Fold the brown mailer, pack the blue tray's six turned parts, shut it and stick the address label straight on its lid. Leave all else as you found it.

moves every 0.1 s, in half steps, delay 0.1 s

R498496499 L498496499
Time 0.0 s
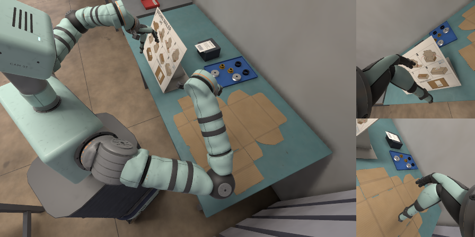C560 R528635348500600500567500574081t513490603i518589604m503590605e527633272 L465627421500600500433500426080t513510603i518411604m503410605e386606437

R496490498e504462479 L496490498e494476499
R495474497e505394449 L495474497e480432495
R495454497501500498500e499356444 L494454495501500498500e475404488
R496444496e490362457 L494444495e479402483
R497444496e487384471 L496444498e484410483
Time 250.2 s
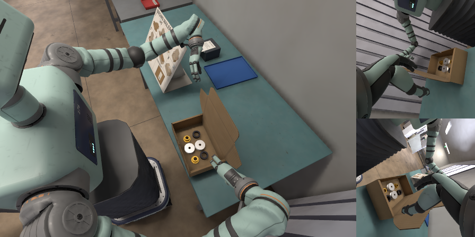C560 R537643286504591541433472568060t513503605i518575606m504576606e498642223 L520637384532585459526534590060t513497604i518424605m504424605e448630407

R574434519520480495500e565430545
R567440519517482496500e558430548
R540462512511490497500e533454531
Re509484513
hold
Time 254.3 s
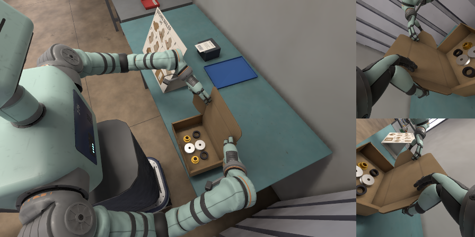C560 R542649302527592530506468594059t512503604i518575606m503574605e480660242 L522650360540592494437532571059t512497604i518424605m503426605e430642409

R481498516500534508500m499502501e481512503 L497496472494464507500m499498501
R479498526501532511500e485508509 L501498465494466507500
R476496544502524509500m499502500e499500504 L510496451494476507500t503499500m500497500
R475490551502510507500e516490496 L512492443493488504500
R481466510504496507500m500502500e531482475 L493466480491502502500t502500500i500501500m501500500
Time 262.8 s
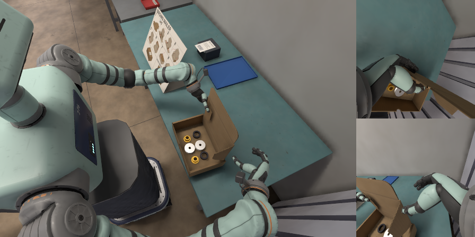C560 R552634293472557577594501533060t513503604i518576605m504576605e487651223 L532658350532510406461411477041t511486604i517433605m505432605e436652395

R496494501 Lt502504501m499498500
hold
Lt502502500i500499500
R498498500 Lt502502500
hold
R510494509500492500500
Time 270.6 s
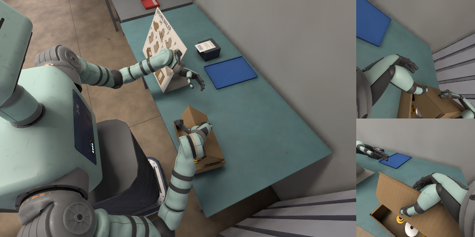C560 R515661332477582552592501540060t516499604i518570605m503574605e481659238 L519652380529510405419450470050t513492605i517430605m503429605e417657398

R477526494498494467500
R479528495498494467500
R481530495498494467500
R483532496501496465500
R483532496501496465500
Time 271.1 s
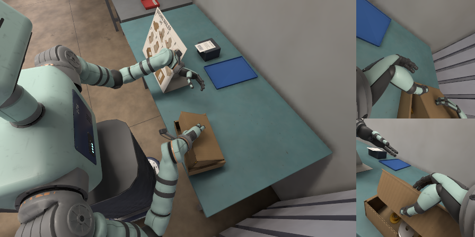C560 R510669331505586551585470544060t515500604i518570605m503574605e471664232 L519652380529510405419450470050t513492605i517430605m503429605e417657398

R484534496499498465500
R488534497500498467500
R492522498501498480500
hold
hold
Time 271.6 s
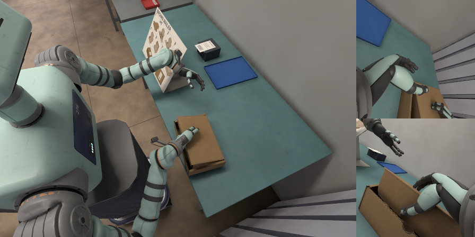C560 R508674331520583552577454544060t515500604i518570605m503574605e463666228 L519652380529510405419450470050t513492605i517430605m503429605e417657398

hold
R488498489491502504500
R476492480483504508500
R469490476481504510500
R469490478481504510500t499503500
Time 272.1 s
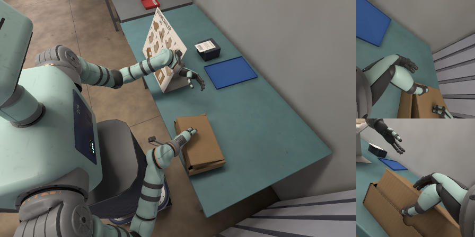C560 R503673327517589542581464546058t512503604i518571605m503575605e460667229 L519652380529510405419450470050t513492605i517430605m503429605e417657398

R473496483479504511500t500501500i500505500m500501500
R480504489477504511500i500506500e494508533
R489504495483502508500i500505500e500504525
Ri500501500
Rm500497500
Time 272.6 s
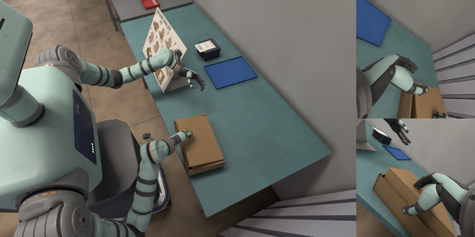C560 R500674325511595529584475549061t512503604i518576605m503578605e458668234 L519652380529510405419450470050t513492605i517430605m503429605e417657399

R499498498
R497504497491502504500m500496500
R497516497480504507500e505502530
R494522499475504510500e517498531
R494524499475504508500m500496500e524496527
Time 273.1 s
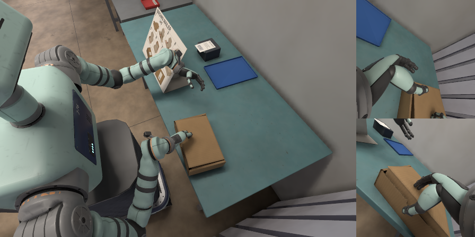C560 R499677324507598517586485549060t512503604i518576605m504576605e459668239 L519652380529510405419450470050t513492605i517430605m503429605e417657398

R496518499482502506500e523494516
R498510500e520494503 L499496498
R499504498e513496497
Rm500499500e507498498
hold
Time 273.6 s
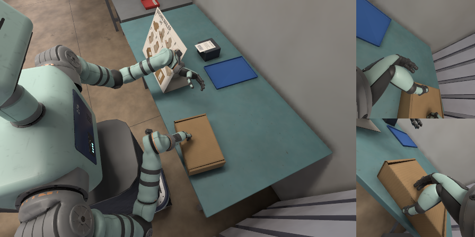C560 R498680324505599509586491549059t512503604i518576605m504575605e463667240 L519652380529510405419450470050t513492605i517430605m503429605e417657399

hold
R503468480t500499500m499499500
R508436461t500497500i500502500m499502500
R510424453m500504500e499500506
R511428457i500502500e520494503
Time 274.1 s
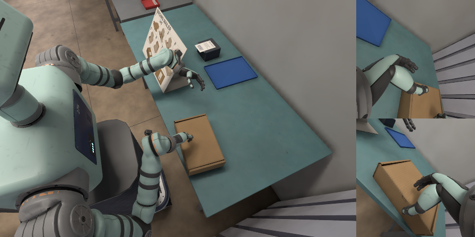C560 R500670317505599509586491550063t512501604i518577605m503576605e463668240 L519652380529510405419450470050t513492605i517430605m503429605e417657399

R507454473e523492500
hold
hold
hold
hold
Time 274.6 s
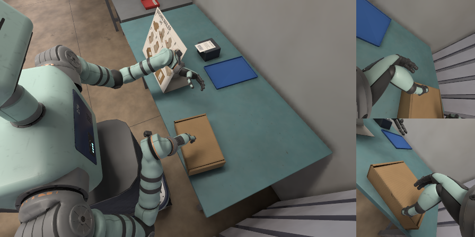C560 R501664314505599509586491549065t512501604i518578605m503578605e465667240 L519652380529510405419450470050t513492605i517430605m503429605e417657398

hold
R499496496
hold
hold
R499498498
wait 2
R529478493491488496500t501507500i500495500m500494500 L459520490506502501500
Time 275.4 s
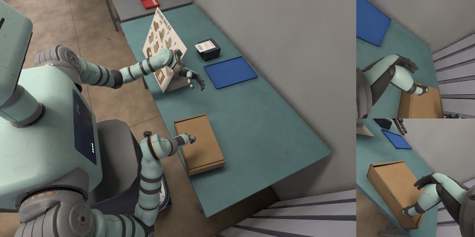C560 R501664314505599509586491549065t512501604i518578605m503578605e465667240 L519652380529510405419450470050t513492605i517430605m503429605e417657399

R559460488484474490500t501512500i500489500m500489500 L420542482510506502500
R567454488482470489500t500513500i500489500m500488500 L406550480510508502500
R567454488482470489500t500512500i500489500m500488500 L406550478512508501500e417516479
R569454487482470489500t500504500i500495500m500495500 L406550478512508501500e416514472
R568454484482472489500t501507499i500495499 L408550479512508503500e418506473
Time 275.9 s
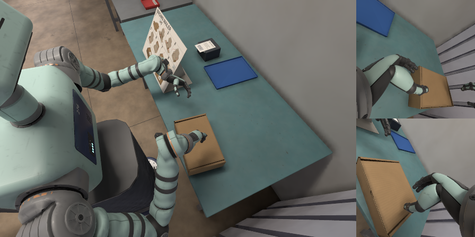C560 R519653311514599495569494572036t513515604i518564606m503563605e484658241 L496666375524521405418452469050t513492605i517430605m503429605e395661394

R568454484482472489500t500499500i500498500m500498500 L408550481512508503500e418500473
R567454486482470489500t500503500i500495500m500495500 L406550480512508503500e417498469
R567454486482470489500t499503500 L406552480510506502500e417494460
R566454486482472489500t500511498i499493498m500497499 L405552482510500502500e416490450
R566454486482472489500t500501500i500499500m500499500 L404552490509488504500e409486429
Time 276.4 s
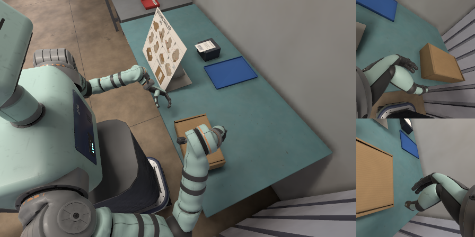C560 R539641307526595483546503588026t513520604i518558605m504559605e500644240 L471681370520531407418453467050t513492605i517430605m503429605e371660383

R566454486483470487500t500503500i500497500m500498500 L403554494507476504500e407482410
R567454486483470487500t501509498i500493499m500495499 L402554496505472503500e415474398
R567456486482472489500t500502500i500499500m500499500 L402554496505470503500e428468395
R566454486482472489500t500497501i500503501m500502501 L403554498507470504500
R566456486481470487500i500506501m500503501 L404554496507470506500e444452420
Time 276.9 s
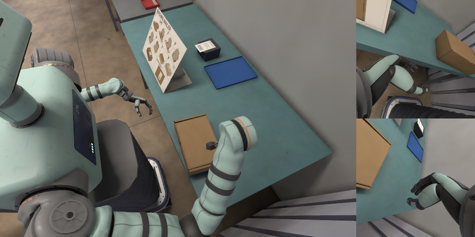C560 R556630304539589477524515596016t513526603i518554604m504556605e510630241 L447695370540537416430453446050t513492605i517430605m503429605e349652355

R564458485481470487500 L404554496507470506500e447444441
R559464486483470487500 L404554496507470504500e450442460
R551476484483472485500 L404554496505470503500e458446471
R543488484484472483500 L410550498505472503500e469456476
R541492484484472483500 L443530498505482503500e486476482
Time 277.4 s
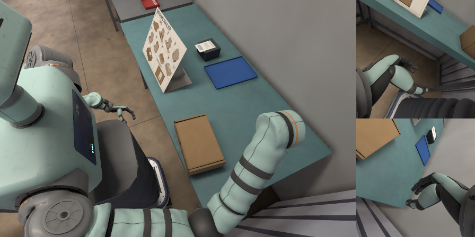C560 R575622299558578476497532595026t513521605i518559605m504559605e514620244 L420712370562544435453455424050t513492605i517430605m503429605e337638344

R541494484484472483500 Le495492495
R542494482484472483500 L499498498500500500500
R541494484484470483500
R539492483482470483500
R539492483482472483500
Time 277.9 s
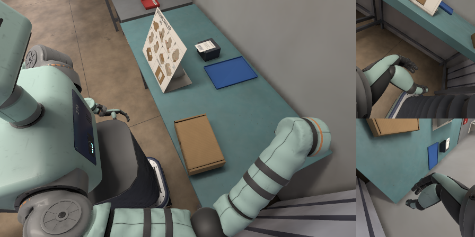C560 R586620295573566482479546586026t513520605i518559605m504559605e515616244 L418713369563545437455455423050t513492605i517430605m503429605e336637343

R539492483484472483500
R542492482484472483500
R542492482484472483500
R542492482484472483500
R542492482484470483500
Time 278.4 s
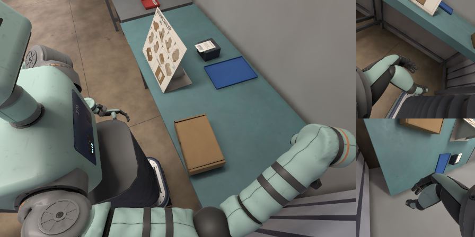C560 R598619291585553494466563570026t513520605i518559605m504559605e517611244 L418713369563545437455455423050t513492605i517430605m503429605e336637343

R537492483485472486500
R521492491490484489500
hold
R496496499
hold
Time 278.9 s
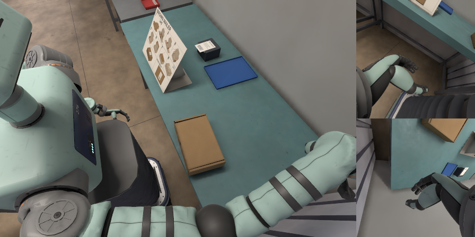C560 R605618289589545504462572558026t513520605i518559605m504559605e518608245 L418713369563545437455455423050t513492605i517430605m503429605e336637343

hold
hold
L500498502
R498496500 L499500504
hold
hold
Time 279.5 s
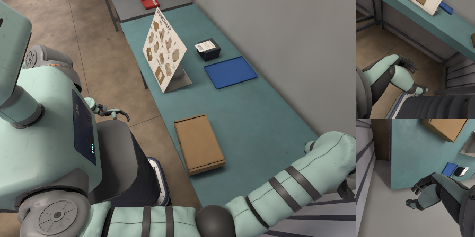C560 R605618289589545504462572558026t513520605i518559605m504559605e518608245 L418713370563545437455455423050t513492605i517430605m503429605e336637343

hold
B501500502
B502501509
B504502519
B507503530
B510504539
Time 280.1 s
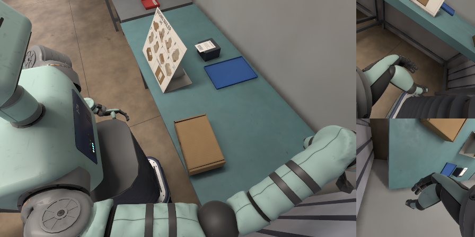C560 R606618297589545507459572556026t513520605i518559605m504559605e522608252 L416713371566545440458455421050t513492605i517430605m503429605e335637341

B512506547
B514507556
B515507563
B516508569
B518509574
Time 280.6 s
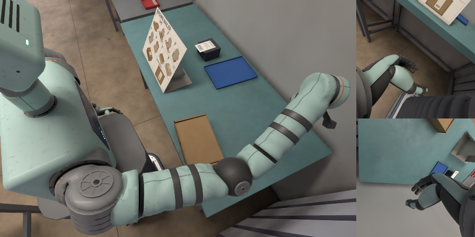C560 R608618343586545525449572547026t513520605i518559605m504559605e535608284 L406713376577545454475455414050t513492605i517430605m503429605e333637329

B519509577
B519510579
B519510579
B519509579
B518509576
